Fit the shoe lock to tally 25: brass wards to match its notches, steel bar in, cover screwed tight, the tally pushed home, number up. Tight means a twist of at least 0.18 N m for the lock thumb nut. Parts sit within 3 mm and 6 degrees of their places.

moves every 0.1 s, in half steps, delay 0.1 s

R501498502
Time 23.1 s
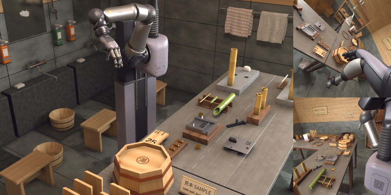C527 R465633600500600500564500423080t513490603i518589604m503590605r489590602e501597667

R501494502
R501486502e500486500
R501472502e500472500
R501456502e500458500
R502442503e498450501
R502436503e497448500
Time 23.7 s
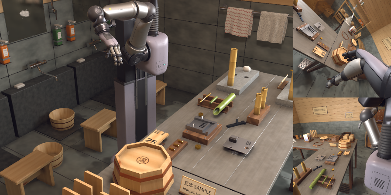C527 R465629600500600500564500423080t513490603i518589604m503590605r489590602e501594667

R501440502e497448500
R501444502e499448498
R501446502e500448500
R501446502e500448500
R501448502e500448500
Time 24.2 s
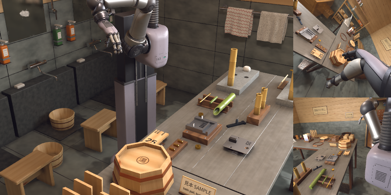C527 R465615600500600500564500423080t513490603i518589604m503590605r489590602e500580667

R501448502e500448500
R501446502e500448500
R502446503e500448500
R502448503e500448500
R502450503e500448500
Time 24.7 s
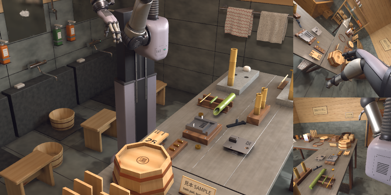C527 R465604600500600500564500423080t513490603i518589604m503590605r489590602e500569667

R503452500e502448499
R503460500e503450498
R501472502e502464499
R501486502
hold
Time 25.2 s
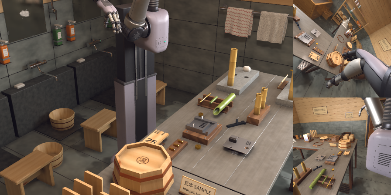C527 R465596600500600500564500423080t513490603i518589604m503590605r489590602e501561667

hold
B500499501
B504493508
B510481522
B517467537
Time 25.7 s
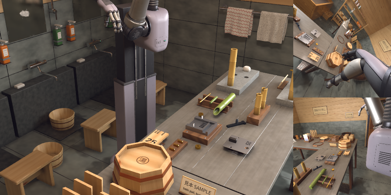C527 R466595598500600500565500424080t513490603i518589604m503590605r489590602e501560665

B522457549
B526452555
B527451556
B525455552
B521462544
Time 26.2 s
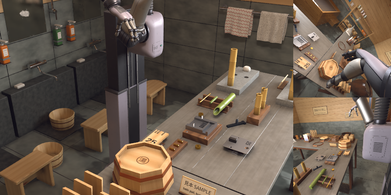C527 R483596566500600500578500438080t513490603i518589604m503590605r489590602e504560642

B515473532
B507486517
hold
hold
hold
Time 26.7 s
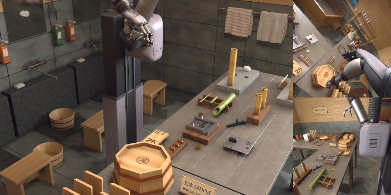C527 R493595556500600500583500444080t513490603i518589604m503590605r489590602e508560631

hold
hold
hold
hold
hold
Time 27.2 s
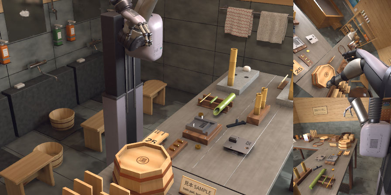C527 R493595556500600500583500444080t513490603i518589604m503590605r489590602e508560630

hold
hold
hold
Rm500499500
Ri498500500m500484499r500491501
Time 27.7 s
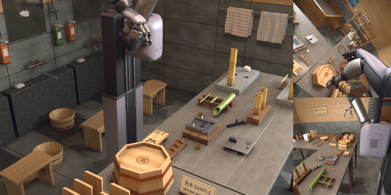C527 R493595556500600500583500444080t513490603i518589604m503589605r489590602e508560630

Ri496500500m500463488r500464495
Ri496500500m501452468r502446473
Ri497500500m502463463r502456456
Rm502483472
Rr501496480
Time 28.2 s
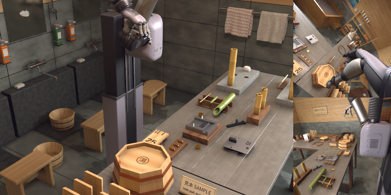C527 R493595556500600500583500444061t513490603i513589604m505537569r491534564e508560630

Rm500499494r501498493
Rt500501500m500500496r500500495
R506510505t500503501i500497501
R513528508t500515503i500486503m500500497r500501497
R526554511t500504501i500496501m500500499r500501500
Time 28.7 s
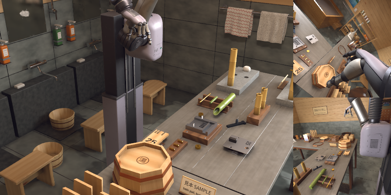C527 R494597556500600500583500444054t513493604i513585605m505537562r492533555e509560631

R535580514i500499500
R547604517t500499500i499500500
R553622521t500510501i500489501m500500499r500500498
R557634523t500503498i500496497m500500501r500499500
R557638523t500501496i500499495
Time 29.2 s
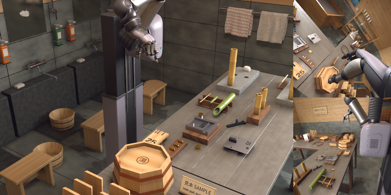C527 R502616559500600500583500444043t513501606i513576606m505537562r492534555e516563633

R558640524t500499494i500502493m500500501r500500501
R557640523t500504497i500499500
R558640524t500514499i500488499m500500498r500501498
R557638523t500502496i500496494m500500499r500501500
R554630522500516500500t500500494i500500494m500500501r500500501e529532489
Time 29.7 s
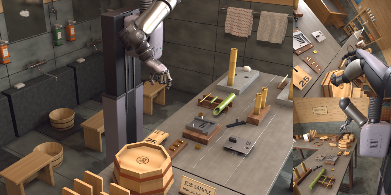C527 R516650563500600500583500444031t513509601i513568600m505537561r492534555e528573631

R549618519500544500500t500497493i500503493m500500501r500500501e516514501
R540600518500578500500t500501494i500499494e500494517
R535584517500606500500t500503495i500496496e495484526
R529572516500624500500t500504497i500496498e504494532
R525568517500632500500t500505498i500496500e530520537
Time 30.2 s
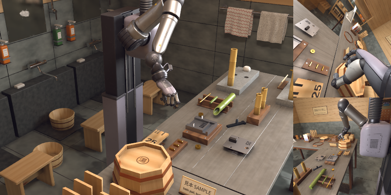C527 R525672566500600500540500409031t513509592i513568592m505537562r492534556e529573633

R519552516501608502500i500498499e534528529
R512532513501566502500t500507499i501492498m500500499r500500499e520516513
R505512506500528500500t500502500i500499500m500501500r500499500e500500497
Rt500504499i500496499m500500499r500500499e489492488
R498498501t500499500i499503501m500500501r500500501e485488486
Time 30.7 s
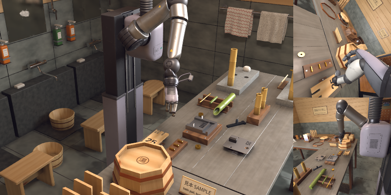C527 R527679568500600500493500400022t513515590i514563591m505537562r492534555e533576636

Re485488486
Re484488485
Ri500501500
Rt500499500e484488485
Re481488481
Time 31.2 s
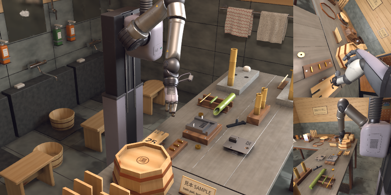C527 R527679568500600500493500400024t513514590i513565591m505537563r492534556e530574633

Re477486479
Re477488479
Re475488479
Re471486474
Re465484469
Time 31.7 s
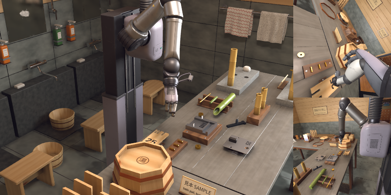C527 R527679568500600500493500400025t513514590i513565591m505537563r492534556e526571630

Re457484462
Re447484455
Re435484446
Re421488437
R502506503500516500500t500501500i500499500e440502442
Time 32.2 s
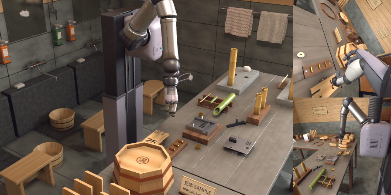C527 R527679568500600500493500400025t513514590i513565591m505537563r492534556e512567619

R510522503500552500500t501506499i501494498m500500498r500500498e487526452
R516540505500590500500t500503500i500498500m500500499r500500499e532548459
R523552511500616500500t501505499i501495499m500500499r500500499e551568455
R523558515503630500500t500500501i500500501m500500501r500500501e551582448
R520560517503636500500t500503499i501495499m500500499r500500499
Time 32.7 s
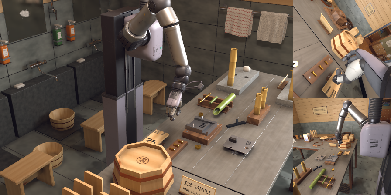C527 R531687568500600499436499423017t514518590i514560591m505537562r492534555e516577608

R519558516503636500500t500499501i500501501m500500501r500500501
R519558516502636499500
R520556513500636500500m500500501
R521554512500634500500t500499500e482606439
R518550511500624500500e458606434
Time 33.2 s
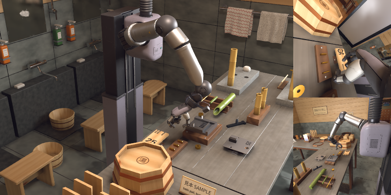C527 R535699570500600500401500513018t514518591i514561592m505537563r492534556e520599596

R512544506500596500500e451590444
R504534502500566500500e464564465
R502520503e479538481
R502508503499514498500e493520490
R502502503499504498500
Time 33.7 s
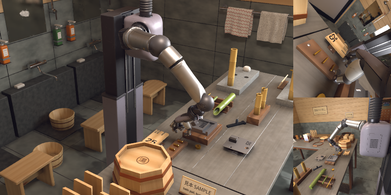C527 R537706571500600500418500557019t514518590i514561592m505537563r492534556e513612588

hold
hold
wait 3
R498496504
hold
hold
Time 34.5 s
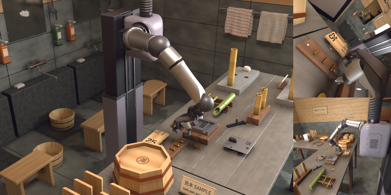C527 R537706571500600500418500558019t514518590i514561592m505537563r492534556e512612588

hold
R500500503
R498510501
R498524501500498500500
R498532501
R498534501
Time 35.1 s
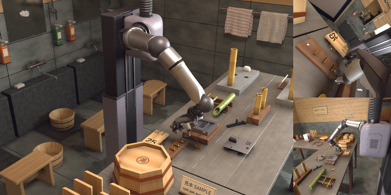C527 R536709571500600500418500557019t514518590i514561592m505537563r492534556e513615588

R498532501
R498528501500500500500
R500518503
hold
hold
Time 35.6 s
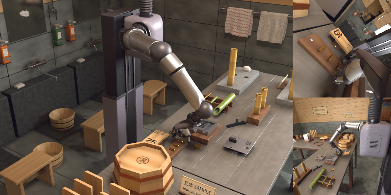C527 R536715571500600500418500557019t514518590i514561592m505537563r492534556e514619589

Rt500504500i500496500
Rt501511500i501489500
Rt500502499i500498499m500500499r500500499
Rt501500500i500498500m500499500
Rt500497499i500498499
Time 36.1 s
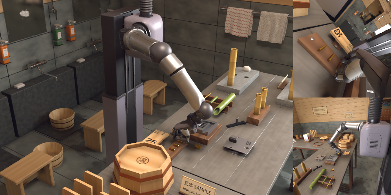C527 R536715571500600500418500557010t514523591i514555592m505537562r492534556e515619589

Rt500501499i501495499m500500499r500500499
Rt500504499i501493498m500500497r500500497
Rt500504501i500496501m500501500r500500501
Rt500501500i500499500r500500501
Rt500504498i500497498m500501500r500500501
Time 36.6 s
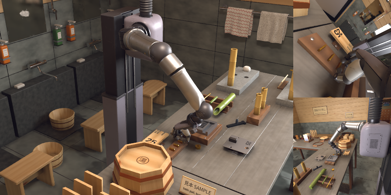C527 R536715571500600500418500557010t514522591i515554592m505536561r492534554e515619589

Rt500506497i501494496m500500497r500500498
hold
Rt501506498i502492497m500500497r500500498
Rm500500497r500500498
Ri501492497r500500498
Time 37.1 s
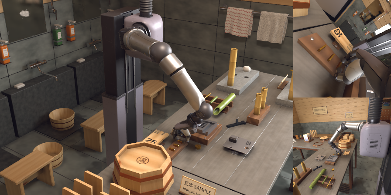C527 R536715571500600500418500557010t514523591i515554592m505537558r492534553e515619589

hold
Rm500500498r500500498
hold
hold
R500486503m500500498r500501498
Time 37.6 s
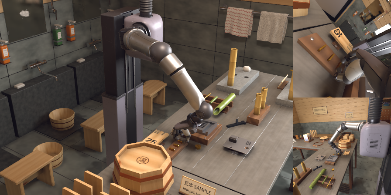C527 R536715571500600500418500557010t515522591i515554592m505537555r492534550e515619589

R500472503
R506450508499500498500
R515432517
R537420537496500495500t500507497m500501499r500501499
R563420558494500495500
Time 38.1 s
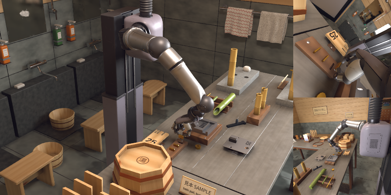C527 R539705573501600499418502557010t515522591i515554592m505537553r492535548e513610589

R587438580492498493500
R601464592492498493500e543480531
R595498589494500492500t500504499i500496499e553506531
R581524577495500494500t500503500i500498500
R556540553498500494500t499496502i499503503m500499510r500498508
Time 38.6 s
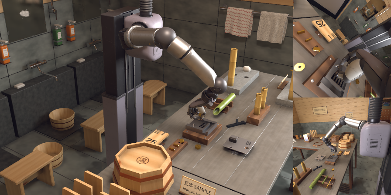C527 R558699590506600494418509556000t515530589i516546589m505538552r492536547e522606595

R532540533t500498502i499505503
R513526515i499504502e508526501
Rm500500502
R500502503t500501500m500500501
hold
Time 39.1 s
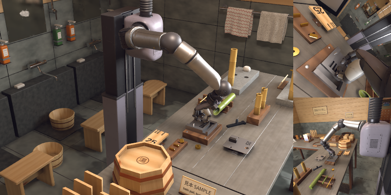C527 R562704594508599494418510556003t515528590i515550592m505536562r492534555e525611596

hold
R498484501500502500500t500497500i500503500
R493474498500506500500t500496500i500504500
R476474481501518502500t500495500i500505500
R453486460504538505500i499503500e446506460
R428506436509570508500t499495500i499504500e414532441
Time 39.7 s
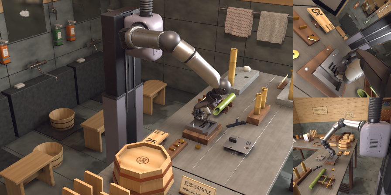C527 R560701592507600494421509561008t515525590i515555592m505536562r492534555e520609593

R411524419514598509500i499504500e387552434
R405536416516604508500t499494501i499505500e384564441
R411542424515594507500t500496500e394564457
R435544446509566506500t500497500i500503500
R458540466505540504500e453548490
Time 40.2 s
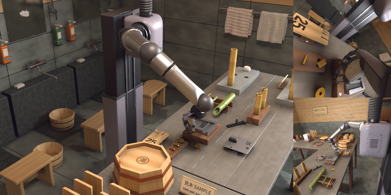C527 R544706577500600501469499595017t514518591i514560592m505536562r492534555e502619583

R481526484501520502500e478536494
hold
hold
hold
hold
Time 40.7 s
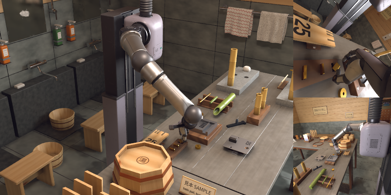C527 R538712573499600504488496599019t514517590i514562592m505536562r492534555e496626582

R500506503
R500512503
R500518503
R501520502
R501520502
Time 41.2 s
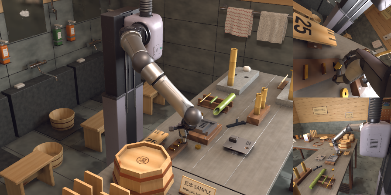C527 R538714573499600503488496599019t514517590i514562592m505536562r492534555e496627582

R501518502499502498500
hold
hold
R500500503
hold
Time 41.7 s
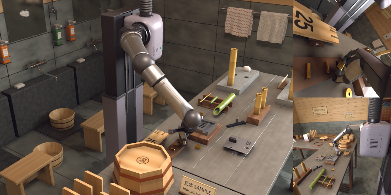C527 R538717573500600503489497599019t514517590i514562592m505536562r492534555e497629583

hold
Rt501508500i501492500
Rt501512500i501488500
Rt500509500i500493500
Rt500500499i500500499m500500499
Rt500502498i501498497m500500497r500500497
hold
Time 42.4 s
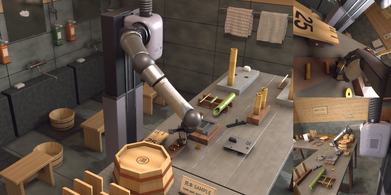C527 R538717573500600503489497599011t514523591i514556592m505537562r492534555e497629583

Rt501504499i501496499m500500497
R500494503m500500497r500500498
R500490503i500496499r500500498
R500486503t500505499i500495499m500500497r500500498
R501486502r500500498
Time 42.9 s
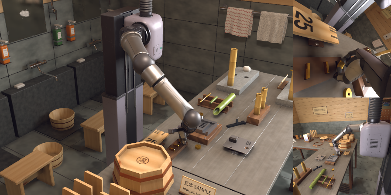C527 R538716573500600503489497599010t515523590i515555591m505537557r492534551e497628582

hold
Rm500500498r500501498
hold
hold
R500484503500498500500m500501498r500501498
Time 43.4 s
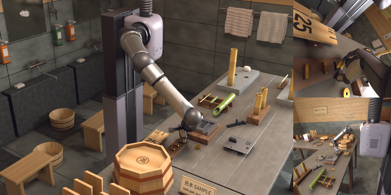C527 R538715573500600503489497599010t514523591i515554591m505537554r492535548e497628582

R500472503500492500500
R503458510500464500500
R506454518501430502500
R513456528500398503500
R516464535498378504500
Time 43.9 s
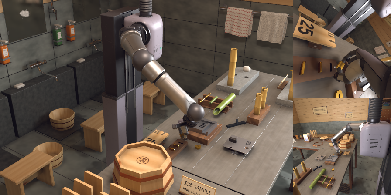C527 R539709574499600503471497596010t514523591i515554591m505538553r492536547e498624582

R517470540497366502500
R517476540497362502500
R516480538497362502500
R516484538497362502500
R515488541496364501500e525462517
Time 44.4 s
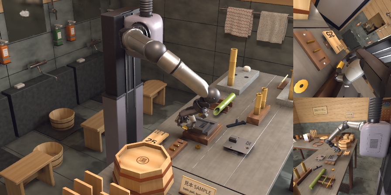C527 R542704581496600499405497530010t514523591i515554591m505538553r492536547e510616586

R518490544497364500500
R518494549497366500500
R520500550499376498500
R516512543499404498500t501506497
R510522530499438498500
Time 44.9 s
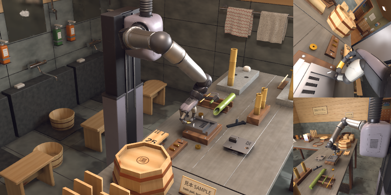C527 R547702591501600495428497430010t514523591i515554591m505538553r492536547e515607591

R505524516499468498500
R503520508
R502514503
R501512502
hold
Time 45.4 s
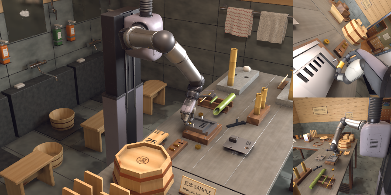C527 R548707593502600494444497417010t514523591i515554591m505538553r492536547e517609592

hold
hold
hold
hold
R498500501
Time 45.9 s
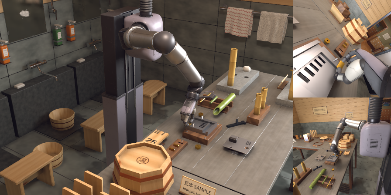C527 R548708593503600494444497417010t514523591i515555591m505538553r492536547e518609592

R498502501
hold
hold
Rt500504498i500497499
Rt500501500i500499500
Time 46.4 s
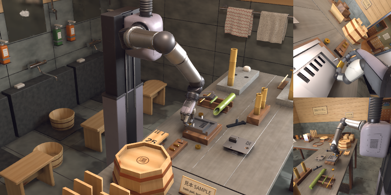C527 R548708593503600494444497417010t514523590i515555591m505538553r492536547e518609592

Rt500499500i500501500
Rt500497500i500502500
Rt500496501i500503500
Rt499495502i499504500
Rt499496500i499504500m500499504r500499504
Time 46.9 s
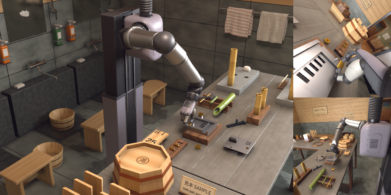C527 R548708593503600494444497417015t514520591i514558592m505538553r492536547e518609592

Rm500500505r500498505
Rt500500499m500500505r500498507
Rm500500505
Rm500500504r500500503
Rm500499504r500500502
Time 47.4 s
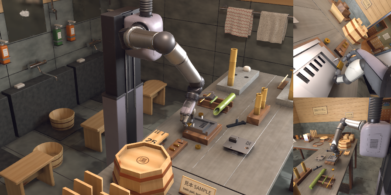C527 R548708593502600494444497417019t514518590i514561592m505537558r492534553e518609592

hold
hold
R500498503493498490500
R498498504486498478500
R498498504480498470500
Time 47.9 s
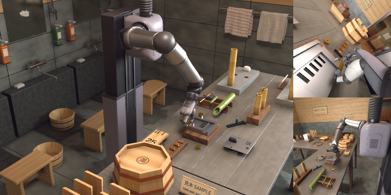C527 R548708593505600492444497417018t514518590i514561592m505536562r492534555e518609592

R498498504478498467500
R497500502478498467500
R497500502478498467500
R497502502478498467500
R497502502480498470500
